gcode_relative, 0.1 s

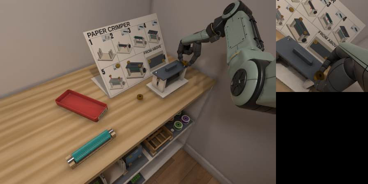R 729 -96 124, 0 0 -100, 76 65 0, 11, tips 20 35 148, 21 79 150, 8 53 80, -14 49 72. Base. Camera 123 191 513, 72 -7 -69, -8 -100 2

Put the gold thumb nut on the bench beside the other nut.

G91 G1 X0.1 Y0.0 Z-0.3 A0.2 B-0.1 C5.4 S0.0
M100 (middle) 0.0 0.0 -1.4
M100 (ring) 0.0 0.4 -1.4
